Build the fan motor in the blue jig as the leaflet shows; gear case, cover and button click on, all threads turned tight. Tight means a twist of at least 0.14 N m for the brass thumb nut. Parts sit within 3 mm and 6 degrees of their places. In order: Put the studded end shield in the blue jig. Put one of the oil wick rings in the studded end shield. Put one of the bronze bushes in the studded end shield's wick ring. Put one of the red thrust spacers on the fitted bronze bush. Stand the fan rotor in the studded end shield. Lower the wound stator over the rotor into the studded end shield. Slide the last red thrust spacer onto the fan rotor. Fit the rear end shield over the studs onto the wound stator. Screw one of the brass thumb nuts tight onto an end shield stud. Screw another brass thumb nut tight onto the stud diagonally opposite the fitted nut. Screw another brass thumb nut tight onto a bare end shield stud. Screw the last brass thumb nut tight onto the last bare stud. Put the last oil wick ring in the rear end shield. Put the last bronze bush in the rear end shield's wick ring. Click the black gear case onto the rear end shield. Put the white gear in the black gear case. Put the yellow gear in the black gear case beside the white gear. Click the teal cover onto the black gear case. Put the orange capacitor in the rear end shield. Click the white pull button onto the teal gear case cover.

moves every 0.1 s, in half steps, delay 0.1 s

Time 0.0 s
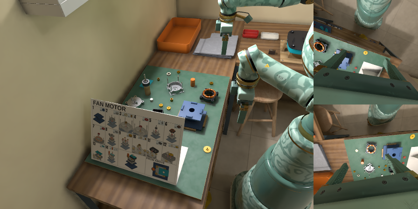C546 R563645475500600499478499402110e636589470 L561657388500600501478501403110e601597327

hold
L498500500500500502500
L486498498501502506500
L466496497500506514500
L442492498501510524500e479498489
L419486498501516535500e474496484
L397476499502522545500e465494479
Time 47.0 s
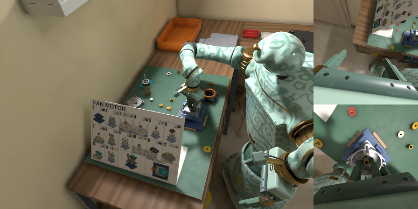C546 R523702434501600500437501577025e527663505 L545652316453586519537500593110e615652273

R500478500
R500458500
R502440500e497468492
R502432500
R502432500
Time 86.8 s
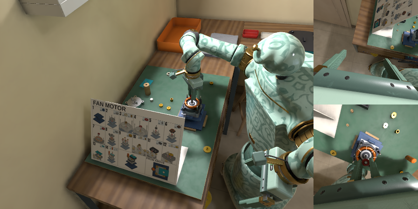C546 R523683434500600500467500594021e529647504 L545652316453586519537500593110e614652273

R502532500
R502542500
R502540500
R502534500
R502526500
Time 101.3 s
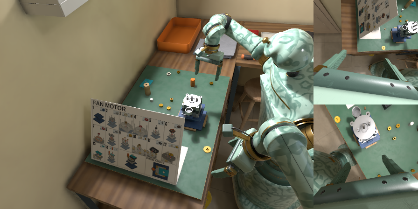C546 R542671455489598483418500557093e573641528 L534652335459586530559500581110e591652276

hold
R493506521500502500460
R483514546500504500460
R474526571502510498460
R470534583505518497477
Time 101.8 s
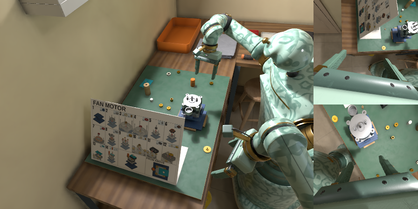C546 R540673459489598483418500558061e575643530 L534652335459586530559500581110e591652276

R467542590507524495500
R466544592507526495500
R466546592507526495500
R467546590507528495500
R467546588507528495500
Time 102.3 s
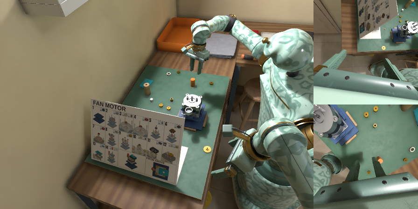C546 R531683482490599490431501573038e584649538 L534652335459586530559500581110e591652276

R467548590507528495500
R469548590505528495500
R469550590505528493500
R467550588505528493500
R467550588505526495500
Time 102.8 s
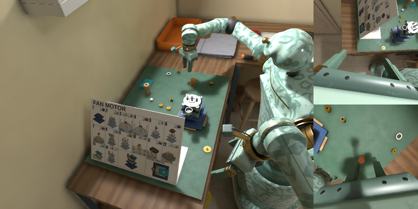C546 R521697507495600496454501589038e588655541 L534652335459586530559500581110e591652276

R467550586505526495500
R468550584505524495500
R471550577505518497500
R477546563502512498500
R484536540
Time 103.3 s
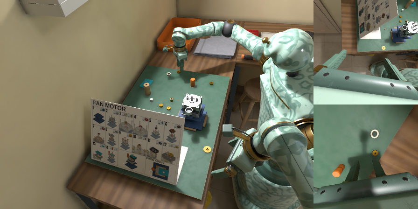C546 R514709527500600499471501596038e585658540 L534652335459586530559500581110e591652276

R491528517
R497514504
R500504500
hold
hold
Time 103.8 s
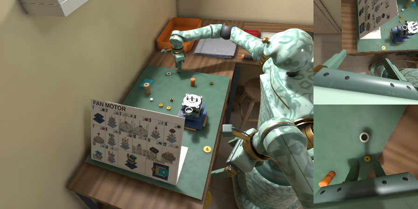C546 R512715532500600500473500596038e584661540 L534652335459586530559500581110e591652276

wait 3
R501516504
R503532508
R503538507
R502530502500502500500
R500518500
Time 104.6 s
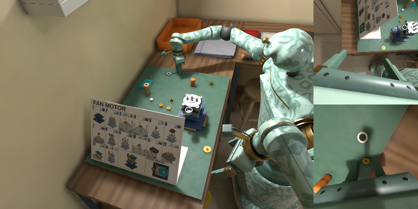C546 R512721533500600500473500596038e584663540 L534652335459586530559500581110e591652276

R500504500
hold
hold
hold
R500500500500500500462
hold
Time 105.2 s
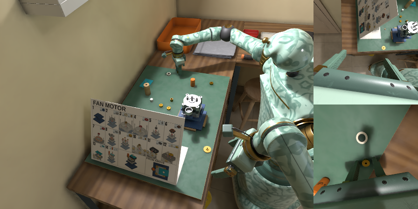C546 R512723533500600500474500597038e584664540 L534652335459586530559500581110e591652276

hold
hold
R502496498
R501484496
R500468488500494500500
R498452461500476500500
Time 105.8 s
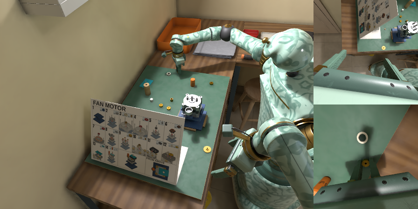C546 R512721533500600500474500597020e584663540 L534652335459586530559500581110e591652276

R495444435500454500500
R493442420500428500500
R492446418500408500500
R492448418500398500500
R494448418498398498500
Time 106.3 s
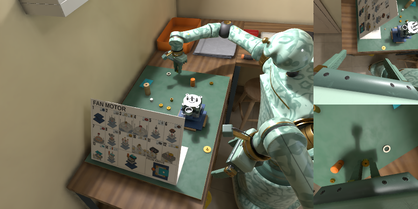C546 R510707515499600500425499566020e580657537 L534652335459586530559500581110e591652276

R494448416498398498500
R492450416500398500500
R492450416500398500500
R494450418498398500500
R494450416498398500500
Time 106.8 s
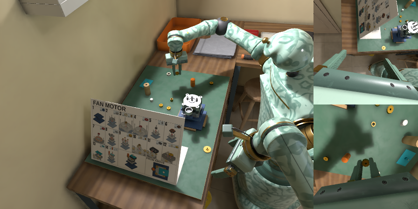C546 R508693491500600500404500471020e571645527 L534652335459586530559500581110e591652276

R492452416498398500500
R492454416500398500500
R492454414500398500500
R492454414500412500500
R494458414498428500500
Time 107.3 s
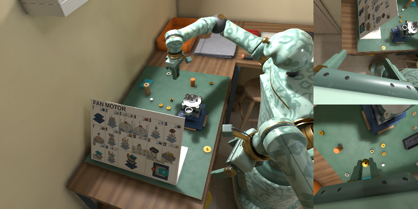C546 R506681469501600501462501407020e563635513 L534652335459586529559500581110e591652276

R495476435498456500500
R498492459500480500500
R498500484
R501500496
hold
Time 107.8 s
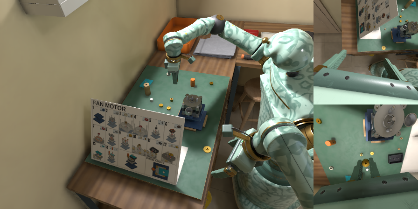C546 R505678459501600501482501402020e559632506 L534652335459586530559500581110e591652276

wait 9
R502500500
hold
hold
hold
R514498486
R526498472
R536498461
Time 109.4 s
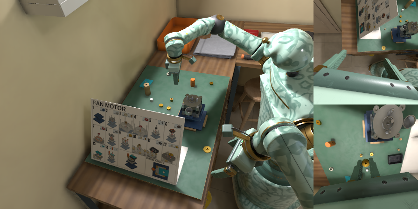C546 R507679458501600501481501402020e559633507 L534652335459586530559500581110e591652276

R541498457
R543498456
R541502457
R531514468
R519526481
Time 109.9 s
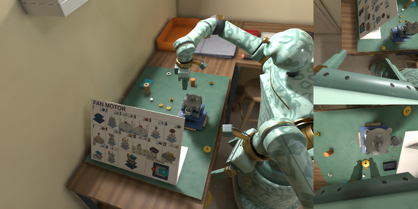C546 R518680446501600501482501402020e559633505 L534652335459586530559500581110e591652276

R509534491
R503534496
R500526500
R502516500
R502506500
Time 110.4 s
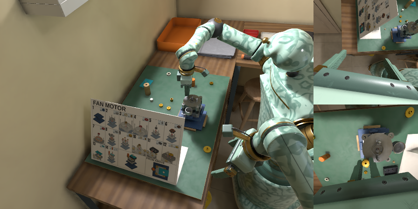C546 R518687445501600501481501402020e557636506 L534652335459586530559500581110e591652276

hold
hold
R502500500500516500500
R502500500500536500500
R502500500500570500500
R502500500500600500500
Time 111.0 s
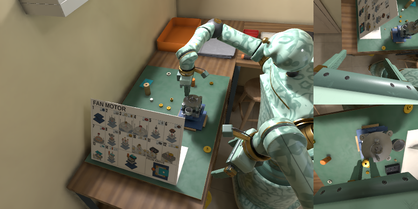C546 R519687445501600500470501405020e557637506 L534652335459586530559500581110e591652276

R502500500500616500500
R502500500500620500500
R502500502500620500500
R502500502500620500500e493524503
R502500500502620500500
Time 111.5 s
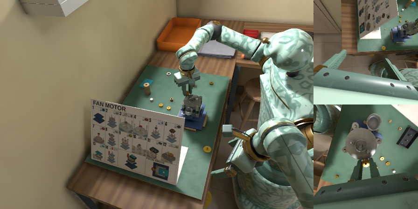C546 R518687445501600500404500472020e556640507 L534652335459586530559500581110e591652276

R502500500502620500500
R502500500500618500500
R502500500500620500500
R502500500500620500500
R502500500500620500500
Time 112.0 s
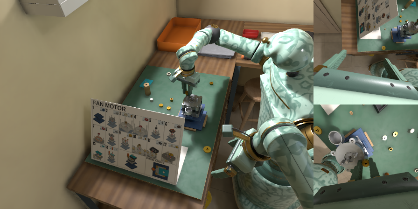C546 R518687445500600500438500578019e554646507 L534652335459586530559500581110e591652276

R502500500500618500500e492526497
R502500500500618500500
R502500500500618500500
R502500500500618500500
R502500500500620500500
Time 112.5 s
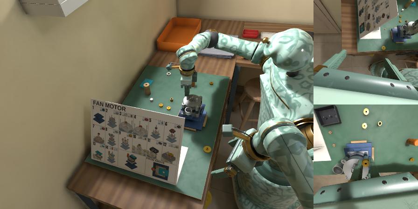C546 R518687445500600500528500596019e553651506 L534652335459586530559500581110e591652276

R502500498500620500500
R502500498500620500500e495510493
R502500498500618500500
R502500498500620500500e500498500
R502500498500618500500e500494500
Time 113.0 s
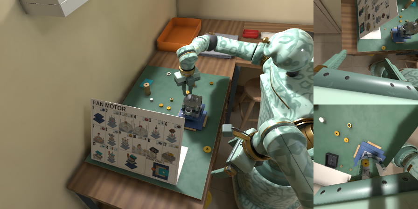C546 R518687445500600500599500511019e552655505 L534652335459586530559500581110e591652276

R502500498500620500500
R502500498500612498500
R502500498500572500500
R502500498498528500500
hold
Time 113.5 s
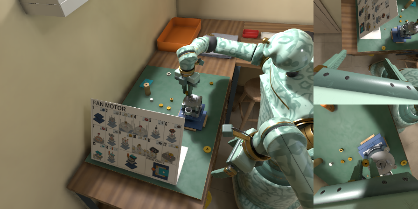C546 R518687445500600501574500433019e552657505 L534652335459586530559500581110e590653276

hold
R502498498500480500510
R500498498500454500500
R500498498500420500500
R500498500498394500500
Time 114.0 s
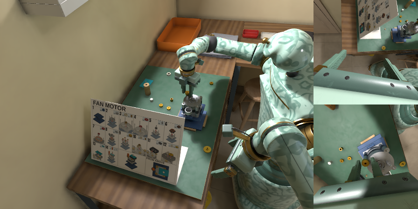C546 R518687445500600500586500450029e552655505 L534652335459586530559500581110e591653276

R502498502498380500500
R502498502500376500500
R502498500500376500500
R502498500500378500500
R500498500500378500500
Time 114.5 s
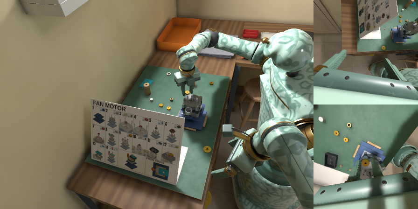C546 R519687445501600500585499553029e554648506 L534652335459586530559500581110e590653276

R500498500500378500500
R500498500500376500500
R502500500498376500500
R502500500498378500500
R502500500500376500500
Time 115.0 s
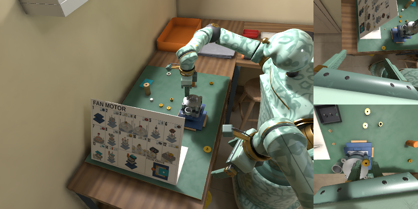C546 R519687445501600500492500600029e556642507 L534652335459586530559500581110e590653276

R500498500500376500500
R500498500500376500500
R502498500500378500500
R502498500500378500500
R500498500498376500500e502496500
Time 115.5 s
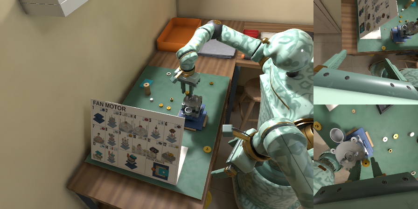C546 R519687445500600501412500547029e557638506 L534652335459586530559500581110e590653276

R500500500498376500500
R502500500500376500500
R502498500500378500500
R502498500500376500500
R500500500500376500500
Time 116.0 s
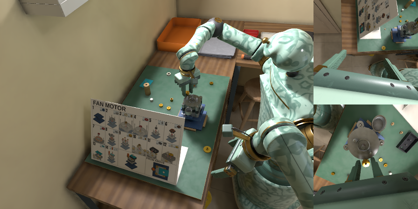C546 R519687445500600500418500442029e558636506 L534652335459586530559500581110e591652276

R502498500500376500500
R500498500500384500500
R502498500500424500500
hold
hold
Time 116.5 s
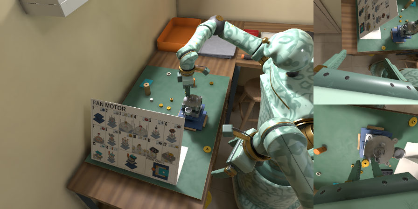C546 R519687445500600500504500400029e559633506 L534652335459586530559500581110e591652276

hold
R500500500500520500471
R500500502500544500500
R500500502500578500500
R500500500500606500500
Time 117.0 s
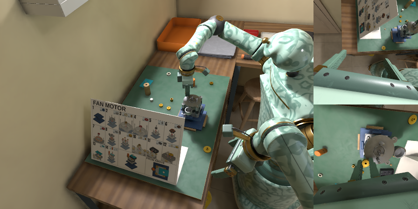C546 R518687445500600500483500401019e559634506 L534652335459586530559500581110e591652276

R500500500500620500500
R502500500500626500500
R502500502500624500500
R502500502500624500500
R502500502500624500500
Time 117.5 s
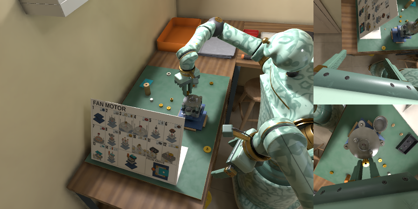C546 R518687445500600500409500458019e558636506 L534652335459586530559500581110e591652276

R502500500500624500500
R502500500500624500500e492518499
R502500500500624500500
R502500500500624500500
R502500500500624500500
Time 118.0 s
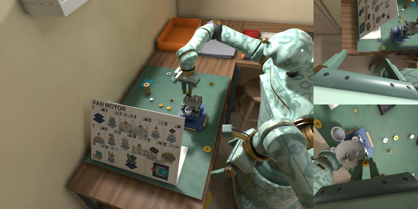C546 R518687445500600500422500562019e557639507 L534652335459586530559500581110e590653276

R502500500500624500500
R502500500500622500500
R502500500500624500500
R502500500500624500500e492526499
R502500500500624500500
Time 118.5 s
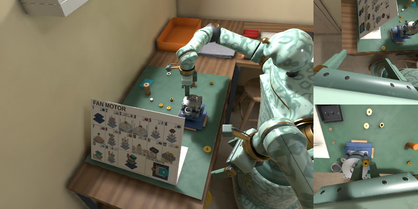C546 R518687445500600500521500598019e555643507 L534652335459586530559500581110e590652276

R502500500500624500500
R502500498500624500500
R502500498500624500500
R502500498500622500500
R500500498500624500500
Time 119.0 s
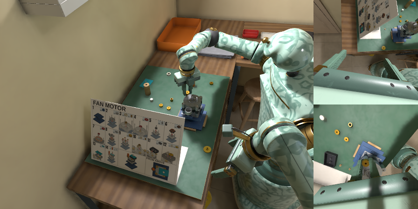C546 R518687445500600500597500525019e554650506 L534652335459586530559500581110e591652276

R500500498500624500500
R500500498500614500500
R500500498500574500500
hold
hold
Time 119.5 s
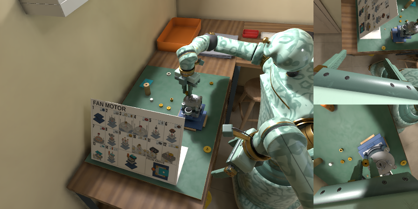C546 R518687445500600500574500432019e552655505 L534652335459586530559500581110e591652276

hold
R500500498500480500510e498502498
R500498498500456500500
R500498500500420500500
R502498502500394500500
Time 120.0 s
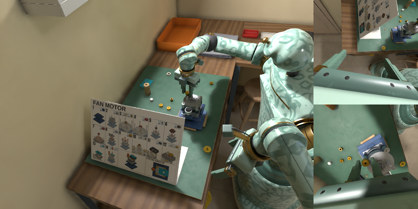C546 R518687445500600500586500449029e552654505 L534652335459586530559500581110e591652276

R502498500500380500500
R502498500498376500500
R500498500498378500500
R502498500500378500500
R502500500500376500500
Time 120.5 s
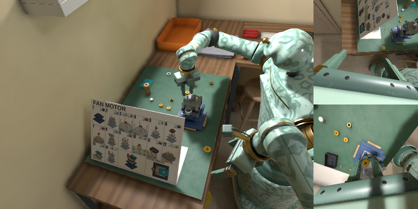C546 R518687445501600500586499552029e554647506 L534652335459586530559500581110e591652276

R502500500500376500500e506484503
R500498502500378500500
R500498500500378500500
R500498500498376500500
R502500500498376500500
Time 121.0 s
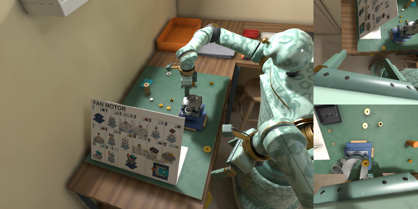C546 R518687445500600501503499600029e555643506 L534652335459586530559500581110e590652276

R502498500500378500500
R502498500500376500500
R500498500500376500500
R500500500500378500500
R500498500498376500500
